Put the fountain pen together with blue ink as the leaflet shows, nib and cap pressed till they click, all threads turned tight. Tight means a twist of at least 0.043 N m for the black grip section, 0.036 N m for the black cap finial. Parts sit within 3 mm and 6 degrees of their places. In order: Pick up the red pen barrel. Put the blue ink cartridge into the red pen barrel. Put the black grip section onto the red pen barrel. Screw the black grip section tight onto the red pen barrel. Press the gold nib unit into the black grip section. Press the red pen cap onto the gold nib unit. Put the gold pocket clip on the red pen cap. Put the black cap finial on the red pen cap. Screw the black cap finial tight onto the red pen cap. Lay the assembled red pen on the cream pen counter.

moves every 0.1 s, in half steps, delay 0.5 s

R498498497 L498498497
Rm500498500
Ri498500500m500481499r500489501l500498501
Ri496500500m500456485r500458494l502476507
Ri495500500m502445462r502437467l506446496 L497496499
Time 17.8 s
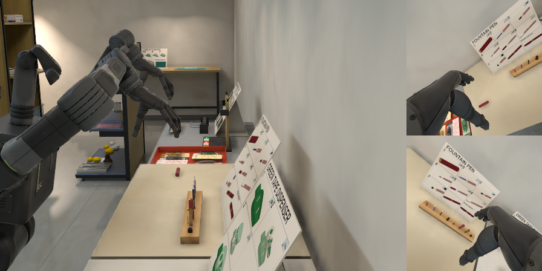C513 R467580599500600500600500502096t515488623i521606624m504606625r487607622l472604602e437546520 L456568695500600500400500498096t515512623i521394624m504394625r487393622l472396602e387571733

Rm502459456r503449447l507439468
Ri498500500m502482469r502477457l505461455
Rl501488465
Rm500499494r500500496l500500486
Rm500500495r500500498l500502495
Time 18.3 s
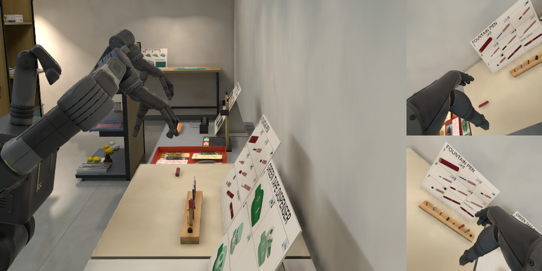C513 R467580599500600500600500502086t515488623i518605624m504572617r487577620l473589608e437546520 L456568695500600500400500498096t515512623i521394624m504394625r487393622l472396602e387571733

R497498499r500500498l500501497 Lm500502500
Rr500500498l500501497 L498498497i498500500m500519499r500511501l500502501
Rr500500498l501500498 Li496500500m500544485r500542494l502524507
Rr500500498 Li495500500m502555462r502563467l506554496
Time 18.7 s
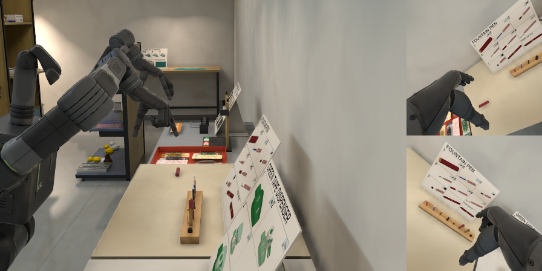C513 R467580599500600500600500502071t515488623i516605624m506544579r490540571l479538566e437546520 L456568695500600500400500498096t515512623i521394624m504394625r487393622l472396602e387571733

Lm502541456r503551448l507561468
Li498500500m502518469l505539455
Rr500501499 Ll501511465
Lm500501494l500499484
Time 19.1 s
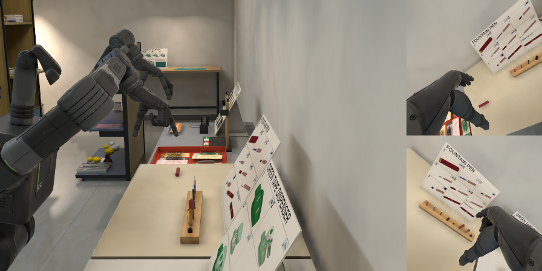C513 R467580599500600500600500502072t515488623i515605624m506544574r490540569l478539561e437546521 L456568695500600500400500498096t515512623i521394624m504399625r488396622l472396603e387571733

Lm500500495r500499495l500499494
Ll501500497 B500502500
B500506500
B500513499
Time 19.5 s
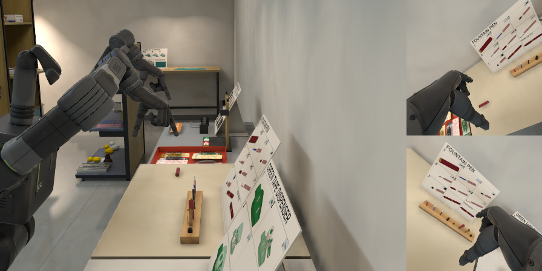C513 R467580599500600500600500502072t515488623i515605624m506544574r490540567l479539559e437546521 L456568695500600500400500498072t515512623i516396624m506456581r490460575l479462577e387571733

B500520499
B500527498
B500533498
B500539498
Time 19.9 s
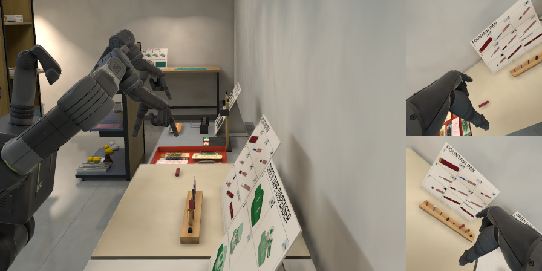C513 R467580600500600500600500502072t515488623i515605624m506544574r490540566l479539559e437546521 L456568695500600500400500498072t515512623i515394624m506457574r490460567l479461560e387571733

B500543498
B499549498
B499554497
B500559497
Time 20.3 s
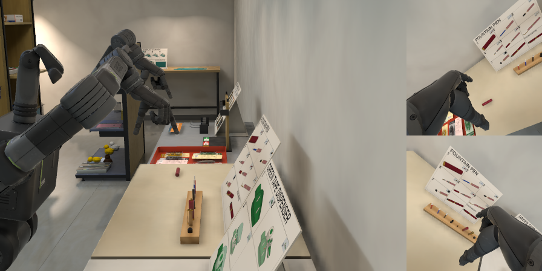C513 R467580608500600500600500501072t515488623i515605624m506544574r490540566l479539559e437546528 L456568703500600500400500498072t515512623i515394624m506457574r490460566l479461560e387571740

B500561497
B500564497
B500566497
B500568496
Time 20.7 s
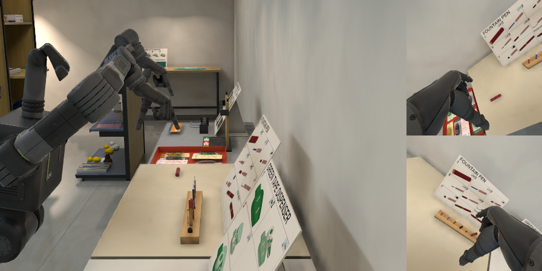C513 R466580626500600500600500501072t515488623i515605624m506544574r490540566l479539559e436546545 L457568721500600500400500499072t515512623i515394624m506457574r490460566l479461560e388571757

B500569496
B500569496
B500569497
B499566497
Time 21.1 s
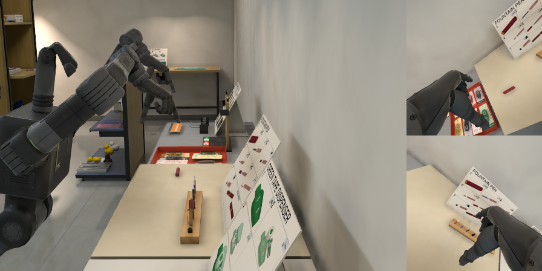C513 R466580651500600500600500500072t515488623i515605624m506544574r490540566l479539559e435546569 L457569746500600500400500500072t515512623i515394624m506457574r490460566l479461560e388571782

B499565497
B500563496
B500559497
B500555497
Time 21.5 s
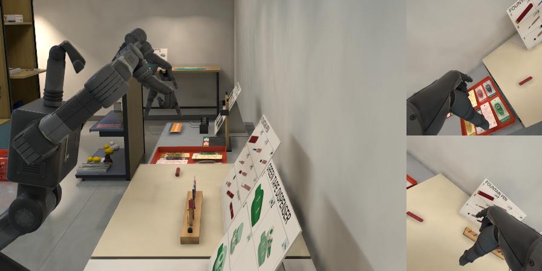C513 R466580678500600500600500499072t515488623i515605624m506544574r490540566l479539559e434546597 L458568774500600500400500501072t515512623i515394624m506457574r490460566l479461560e390571810

B500551498
B500546497
B500541498
B500535498
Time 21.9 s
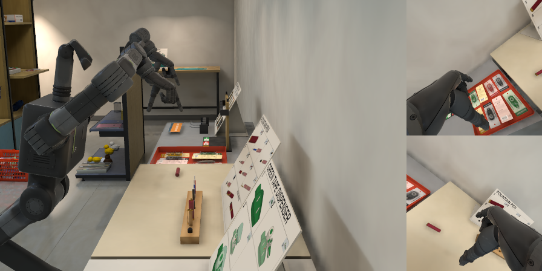C513 R466580703500600500600500498072t515488623i515605624m506544574r490540566l479539559e433546623 L459568799500600500400500502072t515512623i515394624m506457574r490460566l479461560e392571837

B500530499
B500523499
B500516499
B500509499
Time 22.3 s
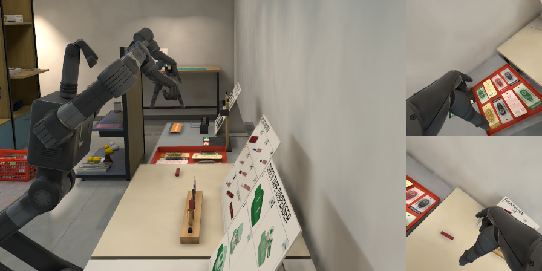C513 R467580723500600500600500497072t515488623i515605624m506544574r490540566l479539559e433546643 L460569819500600499400500502072t515512623i515394624m506457574r490460566l479461560e393571858

hold
hold
hold
hold
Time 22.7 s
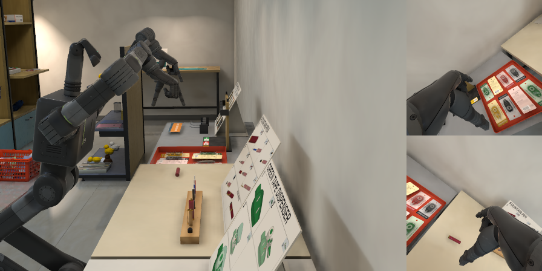C513 R467580734500600500600500497072t515488623i515605624m506544574r490540566l479539559e433546656 L461569830500600499400500503072t515512623i515394624m506457574r490460566l479461560e394571870

hold
R502530496494500499500t500504501i500496501 L506518475500504500500t500496501i500504501
R507566489488498500500t500510501i500491501 L514536447500510500500t500490501i500509501
R512596485482498502500t500511501i500489501 L523554423500516500500t500489501i500511501
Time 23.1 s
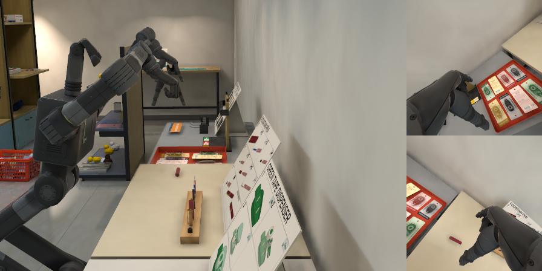C513 R467580735500600500600500497072t515488623i515605624m506544574r490540566l479539559e433546658 L461568831500600500400500503072t515512623i515394624m506457574r490460566l479461560e394571873

R516606483481498500500t500511500i500487497 L527560413500516500500t500488500i500513497
R515612486481498500500t500510495i500487489 L527566411500516500500t500489495i500513489
R512612485481498500500t500512488i500486483 L526564412499516498500t500488488i501514483e534494486
R512610485478498499500t501512483i501489486 L527564413499518498500t501489483i501511486e534490484
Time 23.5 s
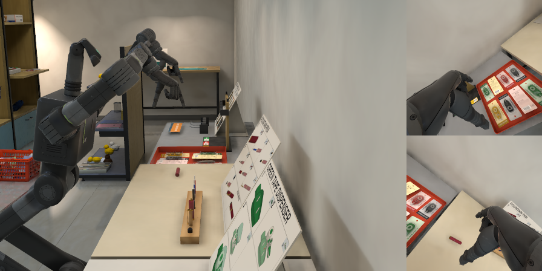C513 R467584735500600497600500497068t515490624i516603625m506544574r490540566l479539559e433547658 L462571829500600500400500505068t515510624i515397625m506457574r490460566l479461560e394571873

R512612485478498499500t501510487i501490493 L527564413499518498500t501491487i501510493e540488480
R512608488481498500500t501511493i501497499 L524558420500516500500t501490493i501510499
R508602490486498499500t500509498i500495500 L519548432499514498500t501489498i501510500
R503588493t500504498i501494498m500500499r500500499l500500499 L510528459t501489499i501505500
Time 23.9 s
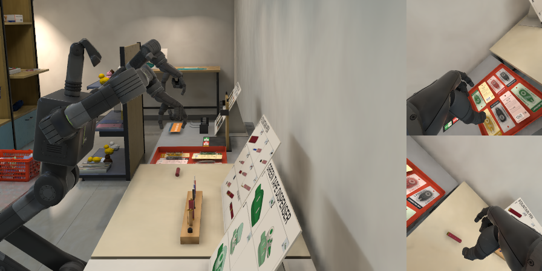C513 R471605732499599485600500498043t515506622i516584618m506544574r490540566l479539559e439554660 L468583812499600500401499516042t515494622i516416618m506457574r490460566l479461560e400571871

R500570496t499498500i500498500m500500501l500500501 L502510485t500497500i500502499
R498540497t500501500i500499500m500500501l500500501 L498498497t500496497i501508496m500500498r500500498l500499498
Ri500501501m500500501l500500501 L497496499500500500500t500503500i500502500m500500501r500500499l500499500
R499500498t501505498i501494498m500500498r500500499l500500499 Lt500498500m500500501
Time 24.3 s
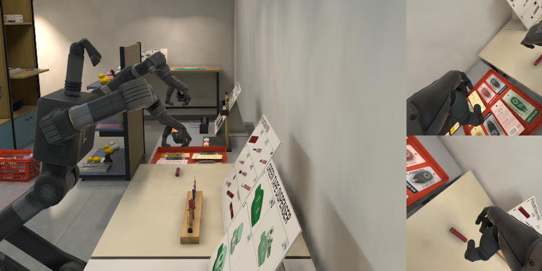C513 R473628729500596471600500500024t517520607i517574608m506544574r490540566l479539559e444562665 L473596796499600500404499527023t517481607i517430608m506457574r490460566l479461560e408568867

Rt500501500i500500501m500500499r500500501l500500499 Lt500497500i500502500m500500501l500501500
R499498498i499501500r500500501 Lt501488496i502510495m500500497r500500497l500500498
Rt500499501i499503501m500500501 Lt500499500i499500500m500499500r500500501l500501500
Ri500501500 Li499495502m500500501l500500501
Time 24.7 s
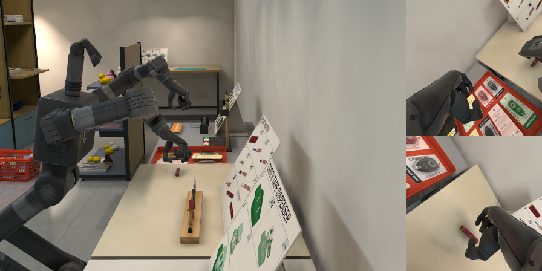C513 R474640728500595469600500500019t516522607i517570608m506543575r490540566l479539560e448569667 L474599793500600500404500529011t517473605i518437606m506457573r490460565l479461559e411568866

R498494497 L495496496m500500502
L497494495
hold
hold
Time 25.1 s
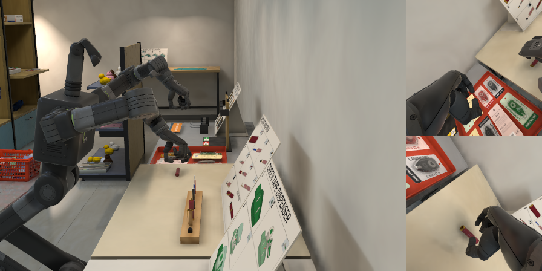C513 R474640728500595469600500500017t517524607i517569608m506543573r490540566l478539559e448570667 L474598793500600500404500529003t518467604i519442604m506457572r490460564l479461558e411568865

L497498499
hold
R497506499
R498522497500502500500
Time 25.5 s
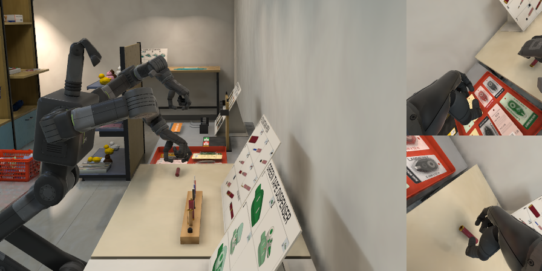C513 R474640728500595469600500500017t517524607i517570608m506543574r490540566l478539559e448569667 L474598792500600500404500529010t517471606i518435608m506457574r490460566l479461560e411568865

R500538496
R500540496
R499534498
R497524499
R497514499
hold
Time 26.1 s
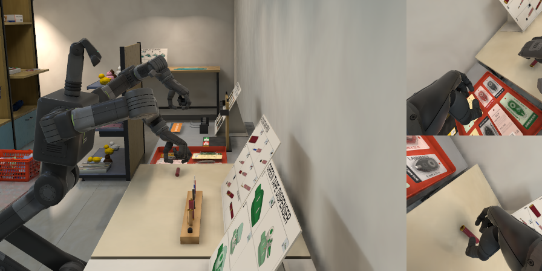C513 R474641728500595469600500499017t517524607i517570608m506543574r490540566l478539559e448570667 L474598792500600500404500529010t517471606i518435608m506457574r490460566l479461560e411568865

hold
Rt500502500i500498500
R499500498t501505500i501495500
hold
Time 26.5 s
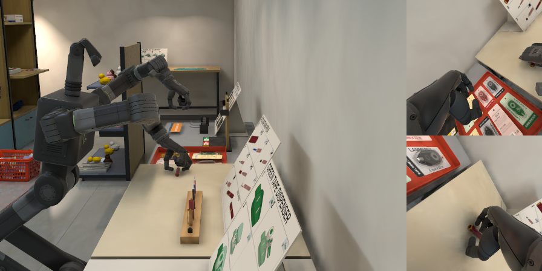C513 R474649728500595469600500499017t517524607i517570608m506543574r490540566l478539559e449575668 L474598792500600500404500529010t517471606i518435608m506457574r490460566l479461560e411568865

Ri501495501
Rt500502500i500495501
hold
Rt500502500i500495500
Rt500503500i501495500
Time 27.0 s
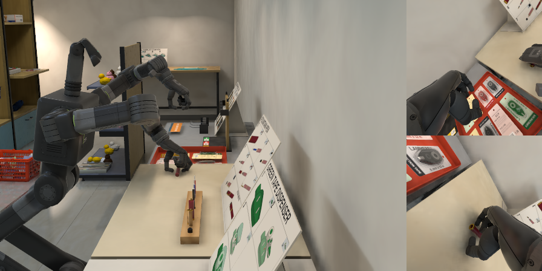C513 R474649728500595469600500499015t517526607i517568607m506543574r490540566l478539559e449575668 L474598792500600500404500529010t517471606i518435608m506457574r490460566l479461560e411568865

Rt500503500i501495500
R496500498t500501500i500499500
Rt500501498i500498498m500500499r500500499
Rt501504497i501495497m500500497r500500497l501500498
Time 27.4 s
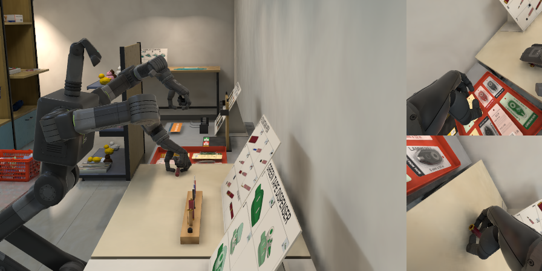C513 R474649728500595469600500499008t517530607i518563608m506543574r490540566l478539559e449575668 L474598792500600500404500529010t517471606i518435608m506457574r490460566l479461560e411568865

Rt501507496i501493496
Rt501505498i501495498m500500497r500500497l501501497
Rt500502499i500496499m500500497r500500497
Rt500501500m500500497r500500497l500500498
